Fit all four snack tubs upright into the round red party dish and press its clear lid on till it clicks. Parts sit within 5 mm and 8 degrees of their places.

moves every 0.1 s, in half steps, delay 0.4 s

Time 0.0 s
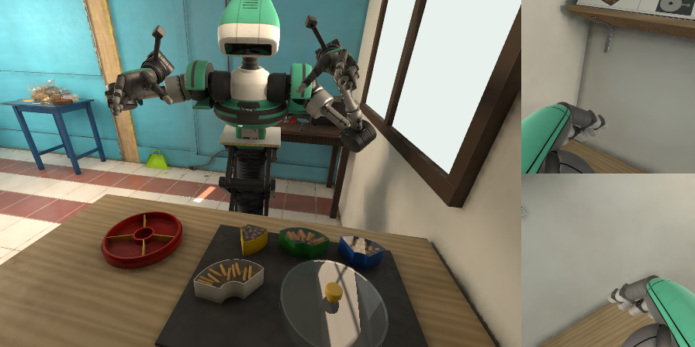C526 R429525396551548428420496441096t515488623i521606624m504606625r487607622l472604602e366540496 L531513390442556441449532580096t515512623i521394624m504394625r487393622l472396602e592563460

hold
R502500500
R506500500500498496500
R516502500502494490500
R526502500504490484500
R538502499506486476500
R546502501508482468500e502504496
R556500505509478460500e502504496
R564494509511476452500e504508492
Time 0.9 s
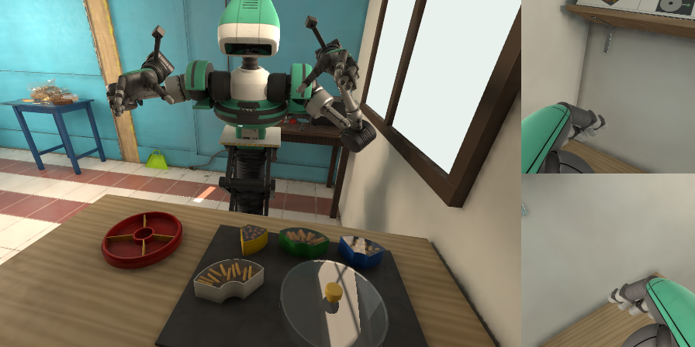C526 R430526396552547429420497440096t515488623i521606624m504606625r487607622l472604602e366540496 L531513390442556441449532580096t515512623i521394624m504394625r487393622l472396602e592563460

R570488511513474444500e506512490
R570478513515472436500e508514490
R570466517519472428500e508514490
R566452521523472420500e508516488
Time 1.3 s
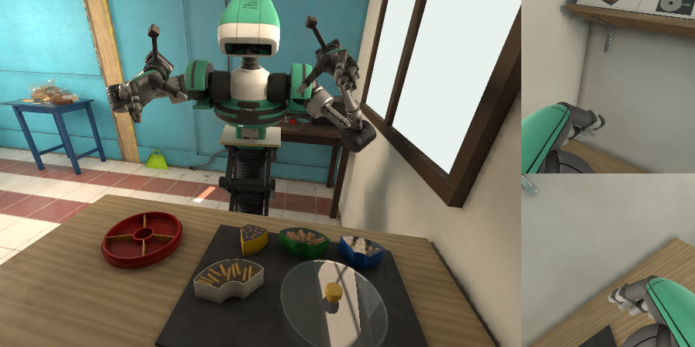C526 R441526397571536439431518430096t515488623i521606624m504606625r487607622l472604602e367542494 L531513390442556441449532580096t515512623i521394624m504394625r487393622l472396602e592563461

R556436521527470414500e508518488
R542424517531470406500e510522486
R522412512535472397500e512522486
R500408502540474391500e512524488
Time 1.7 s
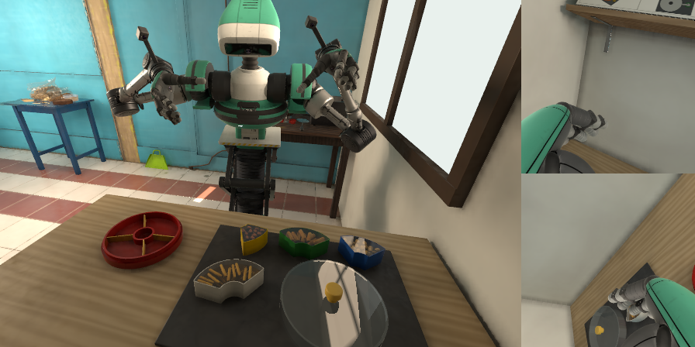C526 R457520400590503457462552423096t515488623i521606624m504606625r487607622l472604602e368545492 L531513390442556441449532580096t515512623i521394624m504394625r487393622l472396602e592563461

R474406488544476385500e514526488
R448412475548478381500e516528486
R421428457554478377500e518530486
R399450439556480375500
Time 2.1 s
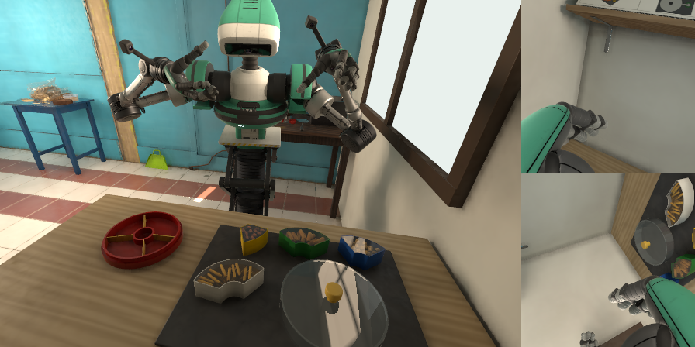C526 R466503404582450471522573435096t515488623i521606624m504606625r487607622l472604602e371549488 L531513390442556441449532580096t515512623i521394624m504394625r487393622l472396602e592564460

R383476424556486375500
R371502416554494377500e522528482
R365522414552504383500e524522478
R365540416550512391500e524514474
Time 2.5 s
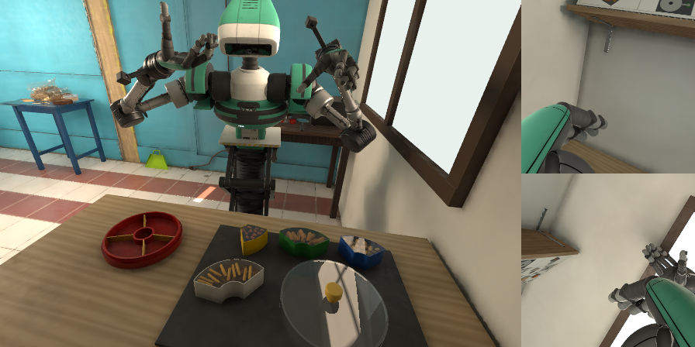C526 R454484399526414455584543467096t515488623i521606624m504606625r487607622l472604602e374554485 L531513390442556441449532580096t515512623i521394624m504394625r487393622l472396602e592564460

R373556424553518403500e522506472
R393574434557518413500e522500468
R421590447559512419500e522498468
R451598459559504423500e520498472
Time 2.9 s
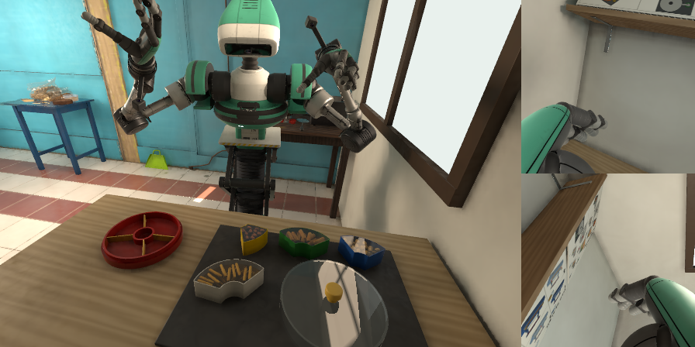C526 R425484381462445426592470475096t515488623i521606624m504606625r487607622l472604602e378559482 L531513390442556441449532580096t515512623i521394624m504394625r487393622l472396602e592564460

R480600468557494423500e520500476
R502594480551486423500
R520588492549482427500
R530580502547482429500
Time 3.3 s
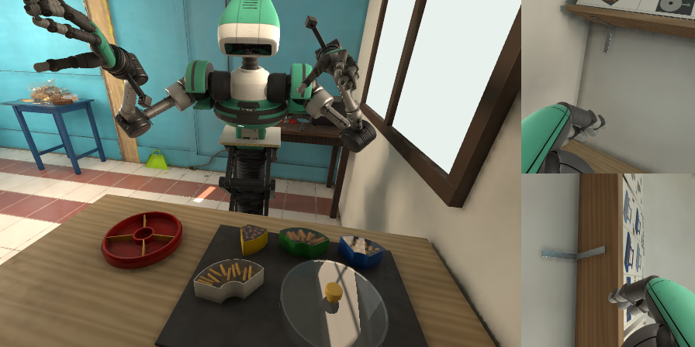C526 R402501366438511423555435447096t515488623i521606624m504606625r487607622l472604602e382559476 L531513390442556441449532580096t515512623i521394624m504394625r487393622l472396602e592563460

R534572510547482433500
R530572518547482437500
R522572526547482441500e504506500
R516572532547484445500e500508506
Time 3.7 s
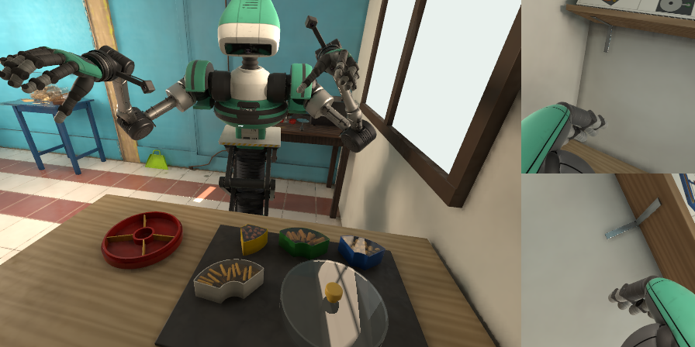C526 R402524362467567434524439425096t515488623i521606624m504606625r487607622l472604602e386560471 L531513390442556441449532580096t515512623i521394624m504394625r487393622l472396602e592563461

R509568536545484451500
R505560538541484453500
R503550540537486457500
R501542538531488464500
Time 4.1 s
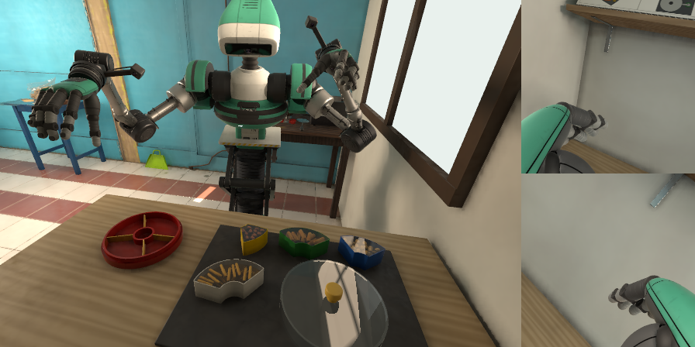C526 R409539365507590456512456411096t515488623i521606624m504606625r487607622l472604602e389562470 L531513390442556441449532580096t515512623i521394624m504394625r487393622l472396602e592563461

R499532536526488468500
R498524532522490472500e496506508
R498516526518492476500e494502506
R498510520514492482500
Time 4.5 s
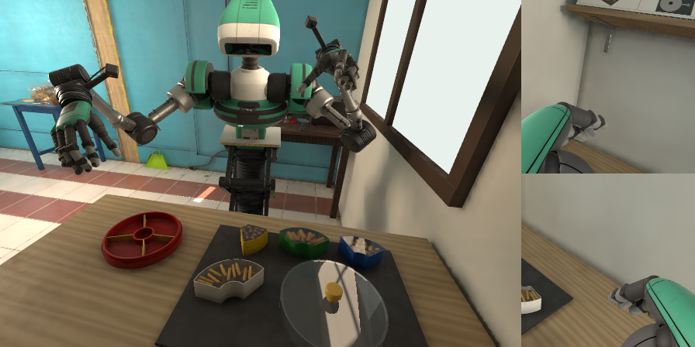C526 R413554375547588491512484402096t515488623i521606624m504606625r487607622l472604602e389564471 L531513390442556441449532580096t515512623i521394624m504394625r487393622l472396602e592563461

R498506516510494486500
R498502510506496492500
hold
hold
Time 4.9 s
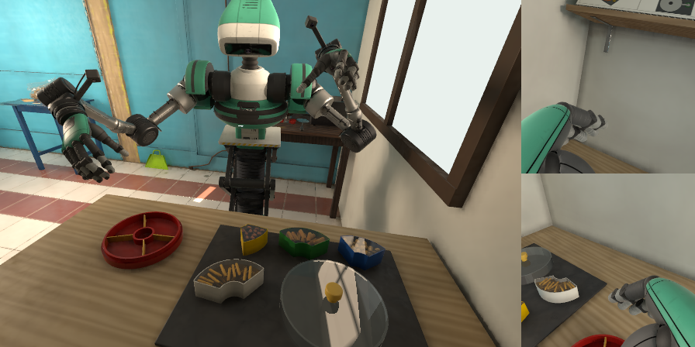C526 R414559382565576508517497402096t515488623i521606624m504606625r487607622l472604602e389566473 L531513390442556441449532580096t515512623i521394624m504394625r487393622l472396602e592563461

hold
L490514496
L480532488500502502500
R500500500 L468554480500504504500
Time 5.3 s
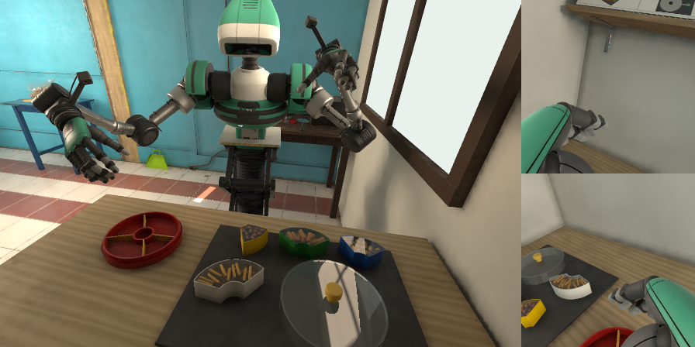C526 R414560385569571514520500402096t515488623i521606624m504606625r487607622l472604602e389567474 L531513390442556441449532580096t515512623i521394624m504394625r487393622l472396602e592563461

L458570477502508508500
L452582479502512512500
L452588485504516516500
L454594497504518518500e493552556
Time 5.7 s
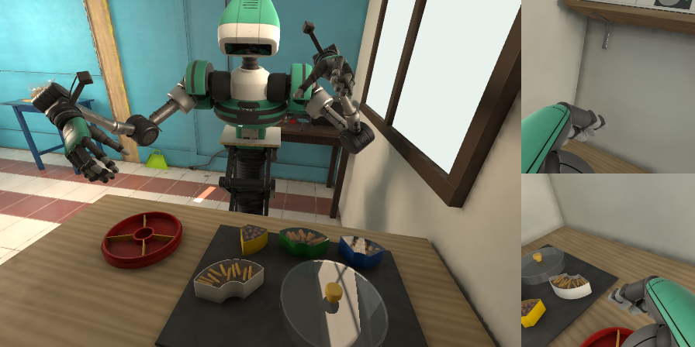C526 R414560385569571514520500402096t515488623i521606624m504606625r487607622l472604602e389567473 L529516389441555441449532580096t515512623i521394624m504394625r487393622l472396602e591565461

L456594509504518518500
L460592525504518518500
L463588539506518518500
L469584552506516516500
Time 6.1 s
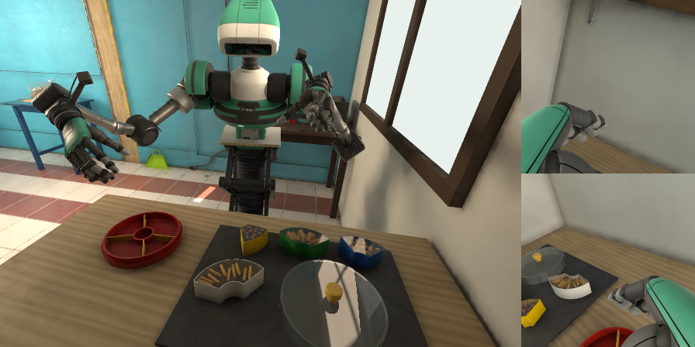C526 R414560385569571514520500402096t515488623i521606624m504606625r487607622l472604602e389567473 L519532385432551447454526585096t515512623i521394624m504394625r487393622l472396602e588576468

L473580560506516514500
L477578566506514514500
L479576570506514514500e515500594
L481576570506514514500e519490590
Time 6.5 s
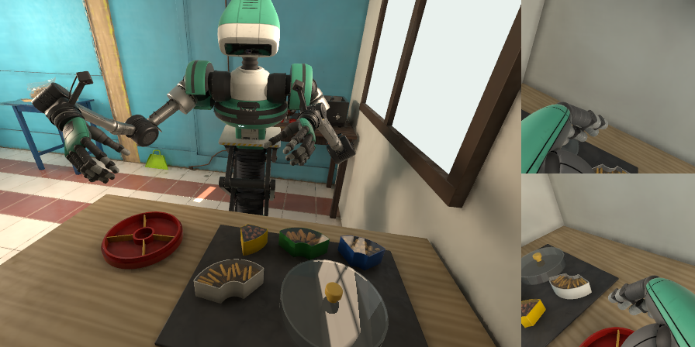C526 R414560385569571514520500402096t515488623i521606624m504606625r487607622l472604602e389567473 L509554391419542460464516592096t515512623i521394624m504394625r487393622l472396602e587586483

L483578570506514514500e521482584
L485582566506512512500e521476574
L487582562508512512500e521472560
L491582552506510510500
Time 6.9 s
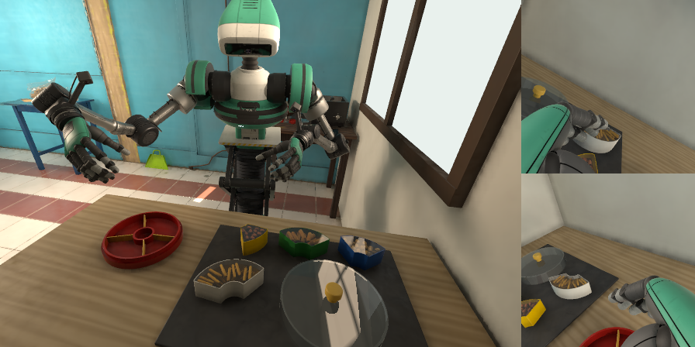C526 R414560385569571514520500402096t515488623i521606624m504606625r487607622l472604602e389567473 L504570406411535470472509596096t515512623i521394624m504394625r487393622l472396602e589589503

L495578540504508506500
L496562522502504504500
L498544508502502502500
L498524502
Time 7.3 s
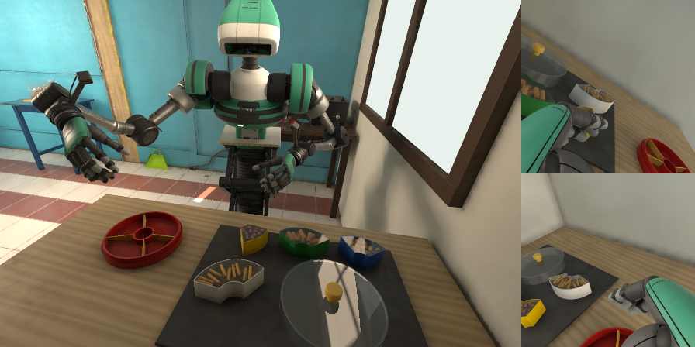C526 R414560385569571514520500402096t515488623i521606624m504606625r487607622l472604602e389567473 L501586420406528480480502598096t515512623i521394624m504394625r487393622l472396602e593585519

hold
hold
hold
hold
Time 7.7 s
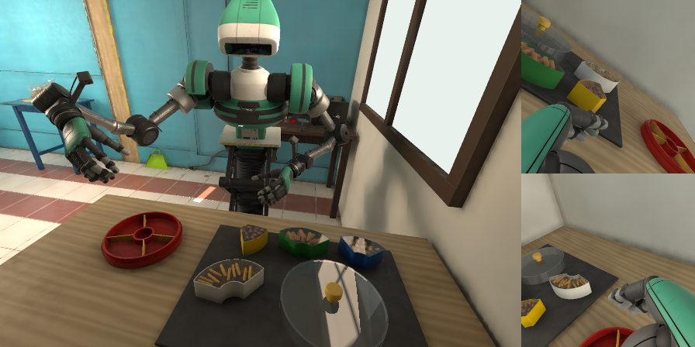C526 R414560385569571514520500402096t515488623i521606624m504606625r487607622l472604602e389567473 L500598424405525482482500598096t515512623i521394624m504394625r487393622l472396602e594582522

B500500501
B500503509
B500507525
L504500500 B500511542
B500515555
B499517564
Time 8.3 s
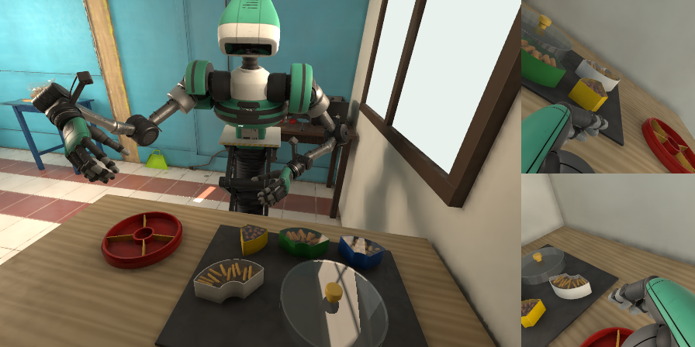C526 R414560385569571514520500402096t515488623i521606624m504606625r487607622l472604602e389567473 L500599425405526482482500598096t515512623i521394624m504394625r487393622l472396602e594582522

B499518568
B499518566
B500516559
B500512547
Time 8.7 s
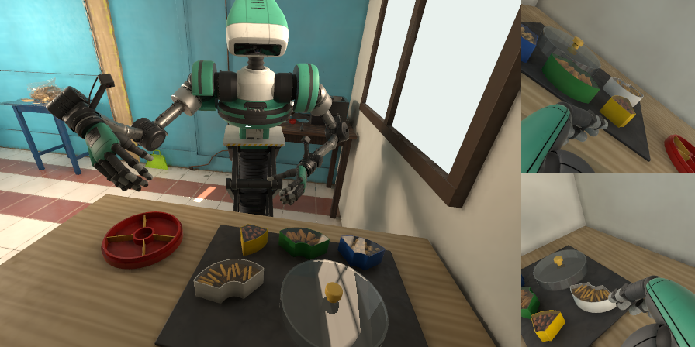C526 R434560377567571522531500405096t515488623i521606624m504606625r487607622l472604602e400567462 L515599426408526472471500596096t515512623i521394624m504394625r487393622l472396602e598582533

B500508530
B500504513
hold
hold
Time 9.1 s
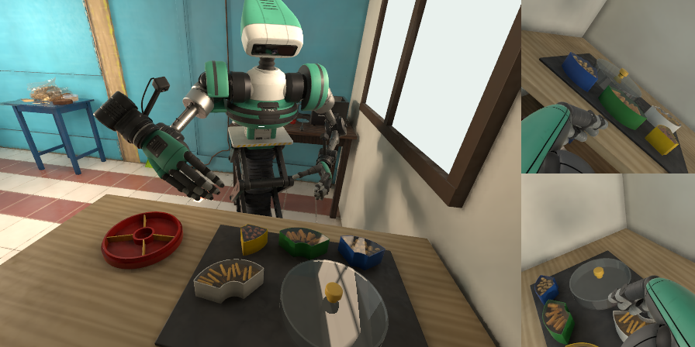C526 R474560368561571535550500413096t515488623i521606624m504606625r487607622l472604602e420567446 L544599433415526454452500588096t515512623i521394624m504394625r487393622l472396602e602582553

hold
hold
hold
hold
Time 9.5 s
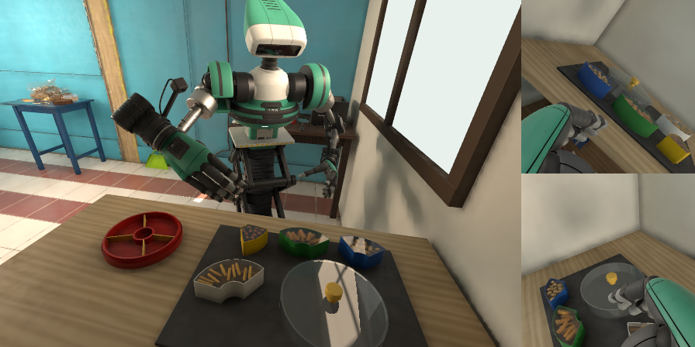C526 R481560367560571537553500415096t515488623i521606624m504606625r487607622l472604602e427567442 L548599435417526451449500586096t515512623i521394624m504394625r487393622l472396602e603582559

hold
hold
Ri501500500r500489501l500498501
Ri502500500m501500500r500458494l502476507
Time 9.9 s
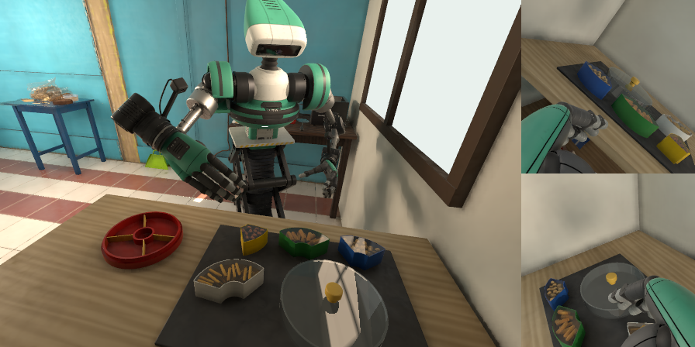C526 R481560367560571537553500415096t515488623i521606624m504606625r487607622l472604602e427567442 L548599434417526451449500586096t515512623i521394624m504394625r487393622l472396602e603582559

Rm502500500r502436467l506446496
Ri502500500m502500500r503448447l507438468
Rr502475453l504461454
Rl502487465
Rr500500493l501500485
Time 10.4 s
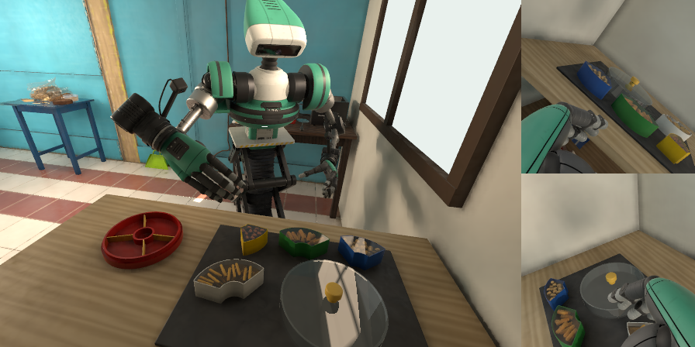C526 R481560367560571537553500415096t515488623i522605624m504606625r487592622l472599605e427567442 L548599434417526451449500586096t515512623i521394624m504394625r487393622l472396602e603582559

Ri500498501m500499500r500501497l501500494
R500508500498500502500t500506501i500492501m500494500
R500524500496500506500t500511501m500488500
R500538502492500512500t500508501m500488500
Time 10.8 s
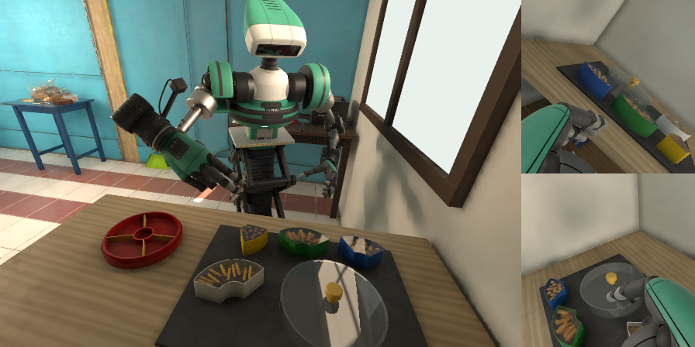C526 R481560367560571537553500415096t515488623i524605624m506606625r490540569l478539566e427567442 L548599434417526451449500586096t515512623i521394624m504394625r487393622l472396602e603582559

R500544502488500518500t500506500i500496500m500495500
R500548502484500524500t500502500i500499500
R502554504482500528500t500512501i500494501m500495500r500500499l500501498
R502554504482500526500t500502500i500498500m500498500r500499500l500500499
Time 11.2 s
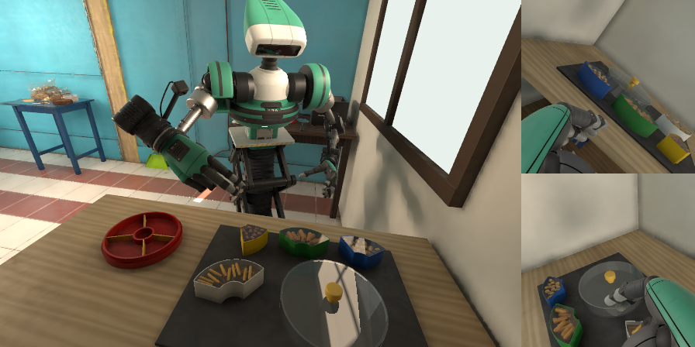C526 R481562367559572536553500415091t515493624i524598626m506601625r490540566l479539560e427567442 L548599434417526451449500586096t515512623i521394624m504394625r487393622l472396602e603582559

R502552502484500524500t500510501i500496501m500496500r500500499l500500499
R500546502488500518500t500496499i500500499m500501500r500500501l500500501
R500538502494500510500
R500526500
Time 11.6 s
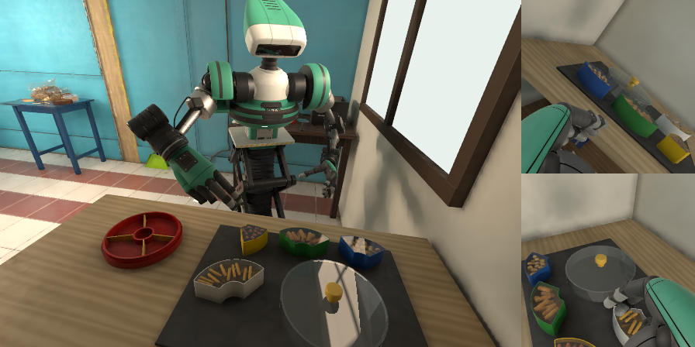C526 R480573367546584528553500415079t515500624i524595626m506594625r490540566l479539560e424570446 L548599434417526451449500586096t515512623i521394624m504394625r487393622l472396602e603582559

Rt500498500
hold
hold
hold
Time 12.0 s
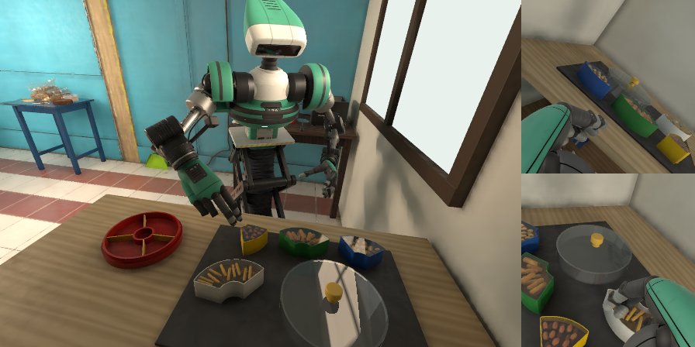C526 R480582367534592521553500415072t515505625i524592626m506592625r490540566l478539559e422573449 L548599434417526451449500586096t515512623i521394624m504394625r487393622l472396602e603582559

hold
hold
R500498500
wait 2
R504500500
R514510504
R526522506
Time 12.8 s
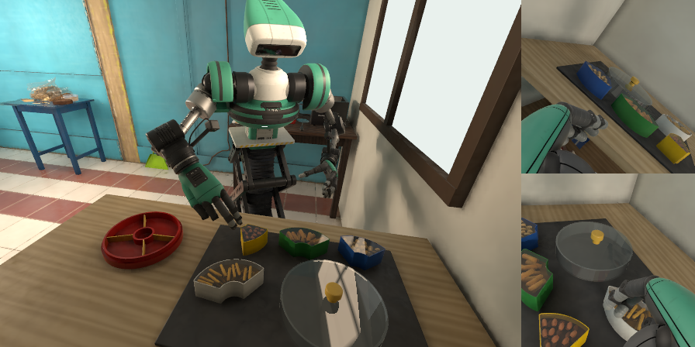C526 R480585367534592521553500415077t515501624i524593625m506592625r490540566l478539560e422573449 L548599434417526451449500586096t515512623i521394624m504394625r487393622l472396602e603582559

R540532509
R548538509
R548546511
R542548509
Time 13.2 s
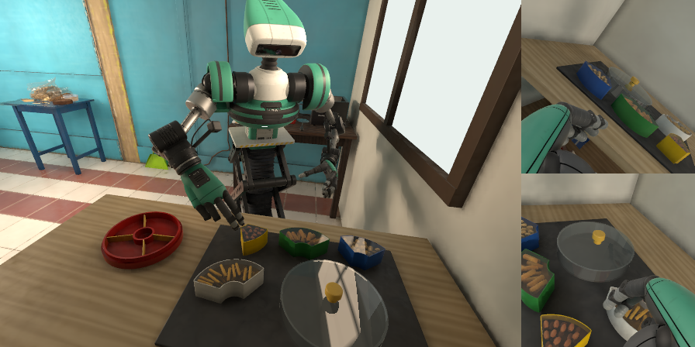C526 R481585367534592521553500415077t515501624i524593625m506592625r490540566l478539560e423573449 L548599434417526451449500586096t515512623i521394624m504394625r487393622l472396602e603582559

R530548506
R514546502t500503500i500496500m500497500
R504536502500498500500t500505500i500494500m500495500
R500526502i500494500
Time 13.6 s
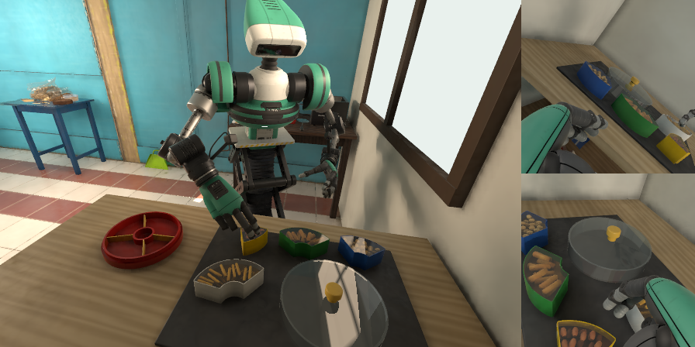C526 R491595370534592521553500415077t515501624i524593625m506592625r490540566l478539560e426577451 L548599434417526451449500586096t515512623i521394624m504394625r487393622l472396602e603582559

R500516502t500505500i500494500m500495500
Rt500505500i500494500m500495500
Ri500494500m500495500
Rt500504500i500495500m500495500
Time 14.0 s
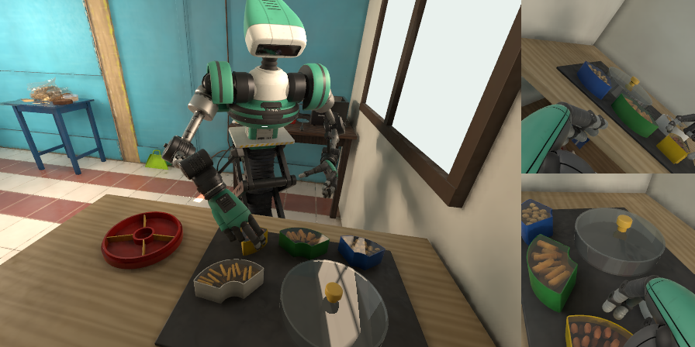C526 R494603370533592521553500415070t515504624i524588625m506589625r490540566l478539560e429580453 L548599434417526451449500586096t515512623i521394624m504394625r487393622l472396602e603582559

Rt500499500i500495500m500495500
Ri500500501m500495500
Rt500502500i500499500m501500500
Rt501514499i499496499m500497499r500500498l501500498
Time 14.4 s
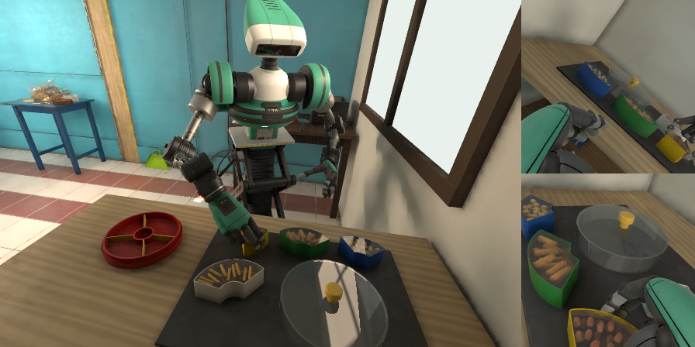C526 R494605370533592521553500415060t515508624i524582625m506584625r490540566l478539560e429581453 L548599434417526451449500586096t515512623i521394624m504394625r487393622l472396602e603582559

Rt501524498i499490499m500493498r500500497l501500497
Rt502528496i499487498m500488497
Rm500488497r500500497l501500497
R500498500t502527496i499484498m500486497r500500497
R500494500l501501498
R500490500r500500497l500500498
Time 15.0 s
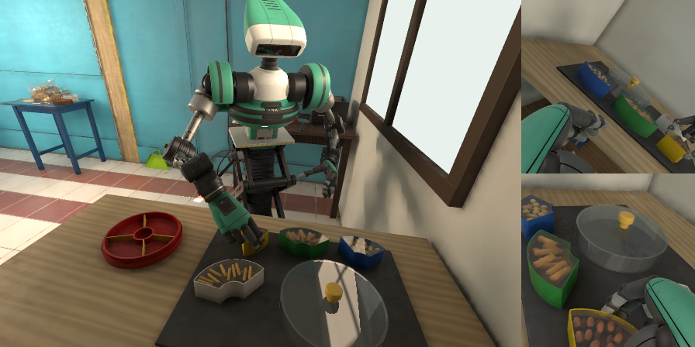C526 R494605370533592521553500415055t515510624i524580625m506581625r490540565l479539558e429581453 L548599434417526451449500586096t515512623i521394624m504394625r487393622l472396602e603582559

R500482500
R500476500t502528495i499486498r500501497l500500498
R498472500
R500472500
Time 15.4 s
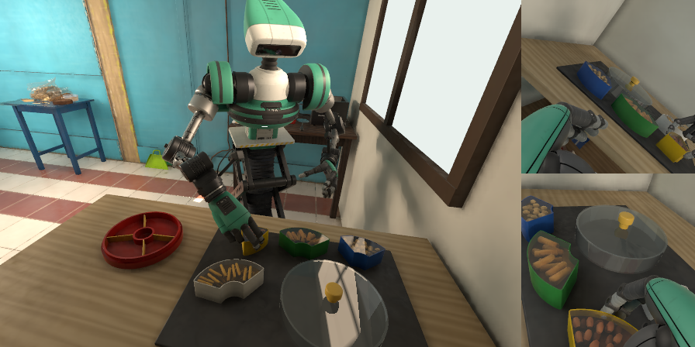C526 R494604370533592521553500415054t515510625i524579625m507580625r490540561l479540555e429581453 L548599434417526451449500586096t515512623i521394624m504394625r487393622l472396602e603582559

R500480500m499487497r500501498l500501498
hold
hold
Rr499501499l500501499
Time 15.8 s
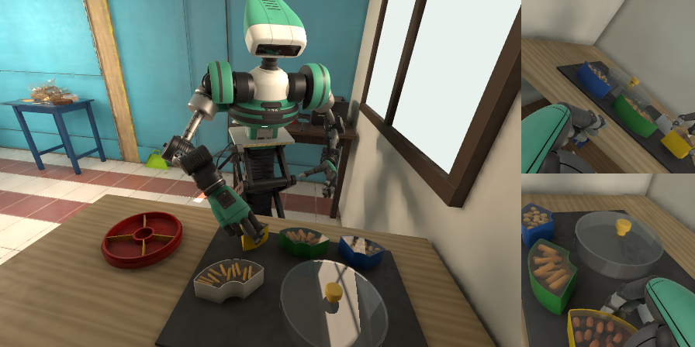C526 R494600370533592521553500415054t515511625i524579625m507580625r490541558l479540553e428580452 L548599434417526451449500586096t515512623i521394624m504394625r487393622l472396602e603582559

R498496500
R490484500
R474468498
R444466497500498500500
R416472493500494500500
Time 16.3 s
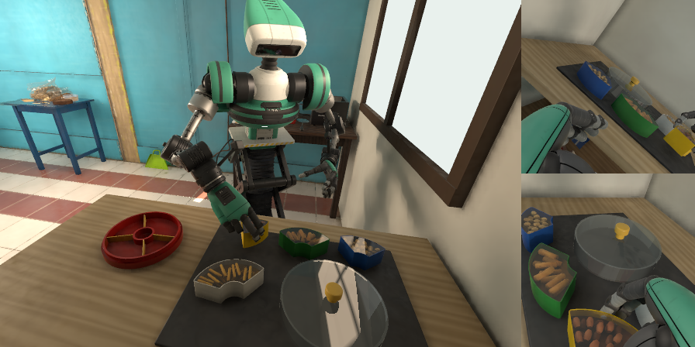C526 R494598370533592521553500415054t515511624i524579625m506580625r490542556l478541551e428579451 L548599434417526451449500586096t515512623i521394624m504394625r487393622l472396602e603582559

R400482493500488500500
R392488492502486500500
R390494492502484500500
R390496492502484500500
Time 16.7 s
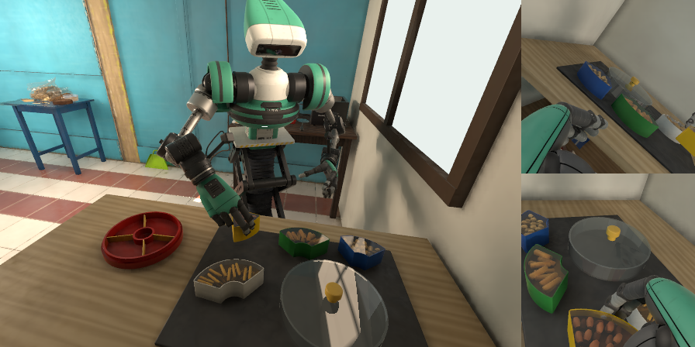C526 R488593370533592521554500416054t515511624i524579625m506580625r490542556l478542551e425577451 L548599434417526451449500586096t515512623i521394624m504394625r487393622l472396602e603582559

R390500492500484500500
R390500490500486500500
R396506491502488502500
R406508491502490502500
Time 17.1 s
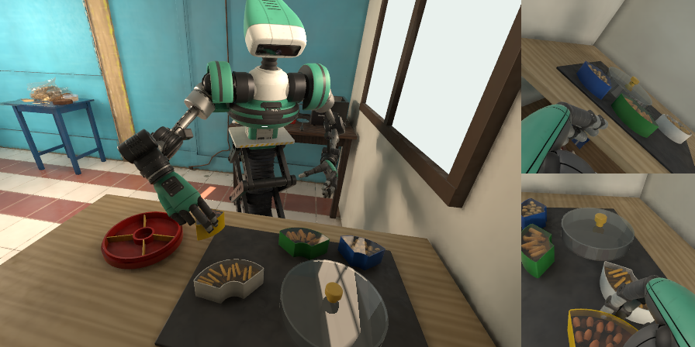C526 R466590368531592525561500421054t515511624i524579625m506580625r490542556l478542551e418572452 L548599434417526451449500586096t515512623i521394624m504394625r487393622l472396602e603582559

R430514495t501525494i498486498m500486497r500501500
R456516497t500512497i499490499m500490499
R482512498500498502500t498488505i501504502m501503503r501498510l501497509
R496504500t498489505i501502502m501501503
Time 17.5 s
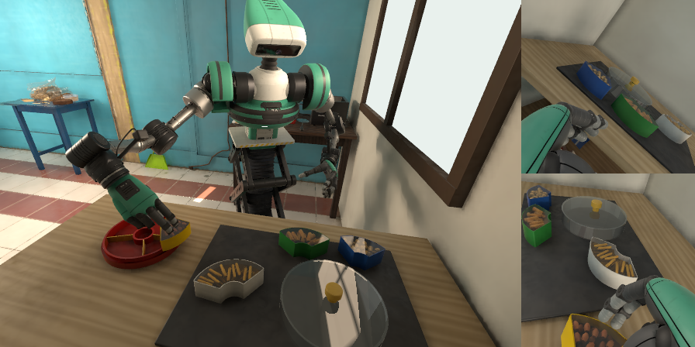C526 R441591367528592529570501429028t516528622i523570624m506571623r490542556l478542551e414565450 L548599434417526451449500586096t515512623i521394624m504394625r487393622l472396602e603582559

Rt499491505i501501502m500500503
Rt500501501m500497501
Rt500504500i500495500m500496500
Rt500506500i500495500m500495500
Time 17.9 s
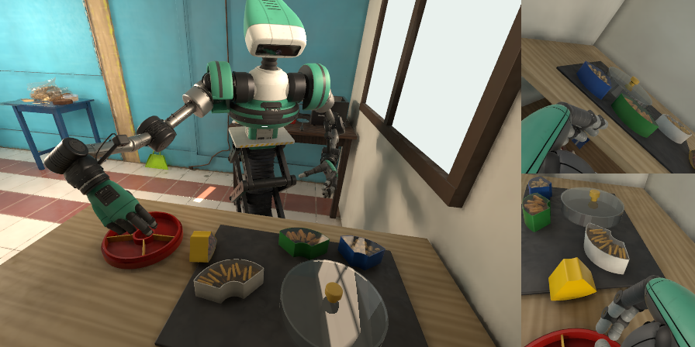C526 R433594366527592530572501430013t516536622i523564624m506565624r490541561l479539555e414562448 L548599434417526451449500586096t515512623i521394624m504394625r487393622l472396602e603582559

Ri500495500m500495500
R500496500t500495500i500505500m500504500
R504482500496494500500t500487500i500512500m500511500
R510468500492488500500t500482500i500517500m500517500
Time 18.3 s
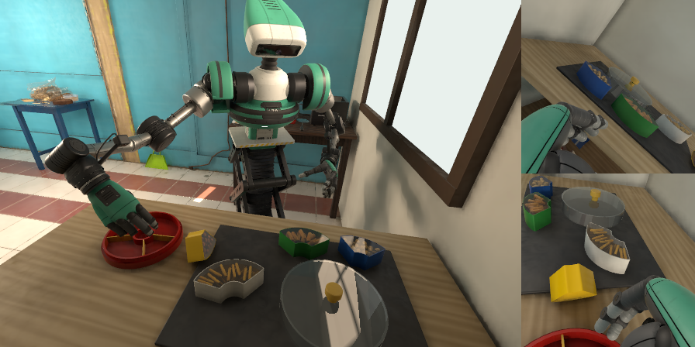C526 R433594366527592530572501430013t515533624i524561625m506562625r491540566l479539560e414562448 L548599434417526451449500586096t515512623i521394624m504394625r487393622l472396602e603582559

R520466498488482500500t500481500i500518500m500518500
R528474496484476498500t500481500i500518500m500518500
R536480495482470498500t500487500
R540486495480470496500
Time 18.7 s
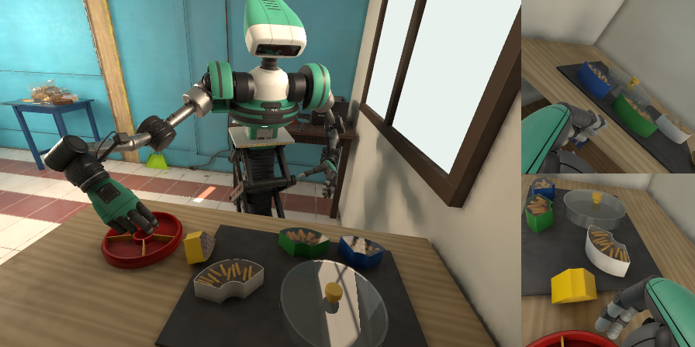C526 R433592366526592528574500432024t515528624i524566626m506566625r491540566l479539560e414561447 L548599434417526451449500586096t515512623i521394624m504394625r487393622l472396602e603582559

R542490493480470494500
R544496491480470494500
R544498493480468494500
R544500493480470492500
